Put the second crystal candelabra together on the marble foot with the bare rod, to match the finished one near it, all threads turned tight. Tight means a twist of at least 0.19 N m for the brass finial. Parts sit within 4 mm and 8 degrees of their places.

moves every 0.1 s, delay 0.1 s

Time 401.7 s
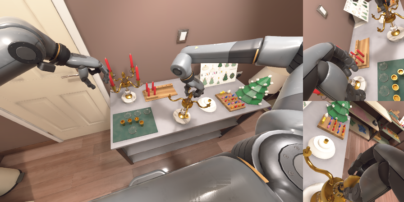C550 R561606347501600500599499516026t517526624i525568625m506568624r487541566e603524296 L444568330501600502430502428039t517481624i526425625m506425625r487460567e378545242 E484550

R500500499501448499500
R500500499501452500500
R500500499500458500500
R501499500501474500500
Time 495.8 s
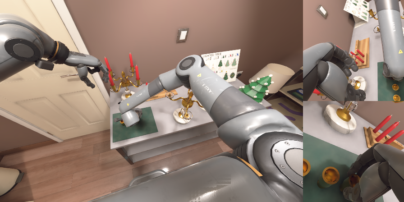C550 R476658336501600502511498599021t517527624i525564625m506564625r487541564e537550321 L444567330501600502430502428039t517481624i526425625m506425625r487460567e378543242 E484550

Rr500500497
Rr500500497
Rr500500497
R500497500
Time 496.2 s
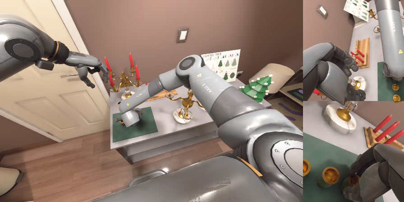C550 R476658336501600502511498599021t517527624i525563625m506564625r487541561e537550321 L444567330501600502430502428039t517481624i526425625m506425625r487460567e378543242 E484550

R500492500r500501497
R501484500500503501500
R504477500500507501500
R511474499500511500500t501515496m500491497r500501499
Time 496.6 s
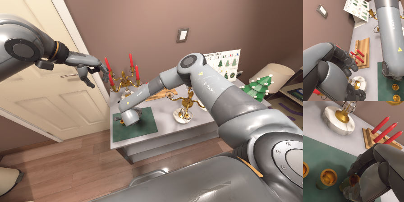C550 R476653336500600502515498599021t517527624i525563625m506564625r487542558e539547322 L444567330501600502430502428039t517481624i526425625m506425625r487460567e378543242 E484550

R518474499499515500500t501517495i499493498m500490496r500501499
R523474498499517500500t501519495i499492498m500489496
R527473498499518500500t501519494
R530472498499518500500
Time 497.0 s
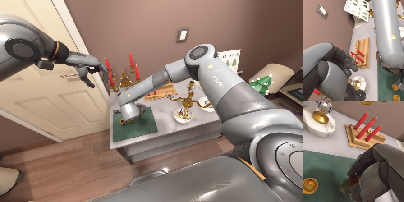C550 R484642336500600501536499593020t517527624i525563625m506564625r486543557e546540322 L444567330501600502430502428039t517481624i526425625m506425625r487460567e378543242 E484550

R532471498499518500500
R533470497499518499500
R535470497499518499500
R536469497500518500500
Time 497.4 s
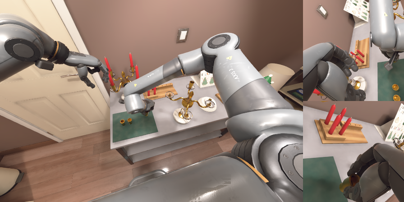C550 R498629335500600500560500580020t517527623i525564625m506564625r486543557e558532321 L444567330501600502430502428039t517481624i526425625m506425625r487460567e378543242 E484550

R537469497500518500500
R540469497499518500500
R542469497499518500500
R544471497499518500500
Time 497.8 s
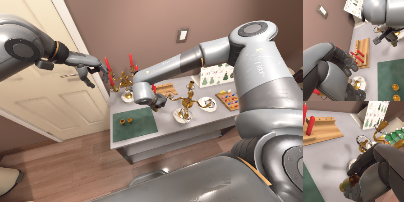C550 R515615333498600500579501561020t517527623i525564625m506564625r486543557e574525316 L444567330501600502430502428039t517481624i526425625m506425625r487460567e378543242 E484550

R545473497499517500500
R547475498499517500500
R549477498500516499500
R551481499500515499500
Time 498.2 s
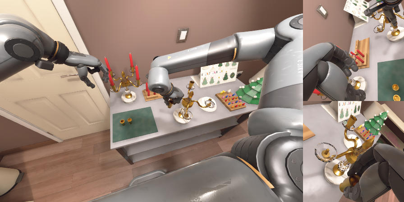C550 R534604332498600500592502539020t517527623i525564625m506564625r486543557e593521305 L444567330501600502430502428039t517481624i526425625m506425625r487460567e378543242 E484550

R552485499500514500500
R552490500499513500500t501518495m500488495
R553493501499512500500
R553497502500510499500
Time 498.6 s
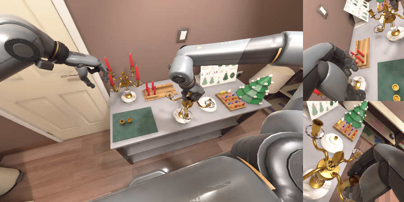C550 R557598332497600500598503520020t517527623i525564625m506564625r486543557e609522288 L444567330501600502430502428039t517481624i526425625m506425625r487460567e377543242 E484550

R553501502500509499500
R551504503500508500500
R548506503500507500500
R540506503500506499500
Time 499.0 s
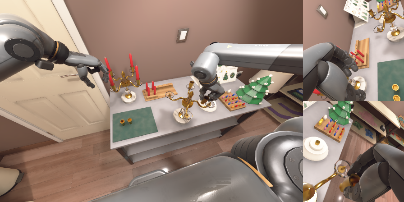C550 R579599333497600501600503507020t517527623i525563625m506564625r486543557e617525272 L444567330501600502430502428039t517481624i526425625m506425625r487460567e377543242 E484550

R528505503500504499500
R514503502
R505501500
R500500500
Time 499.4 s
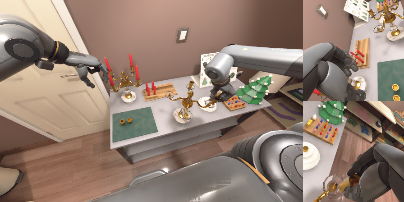C550 R590601334498600500600502502020t517527623i525563625m506564625r486543557e619525268 L444567330501600502430502428039t517481624i526425625m506425625r487460567e377543242 E484550

R499499500501500500500
hold
R500500500
R500501502499500500500
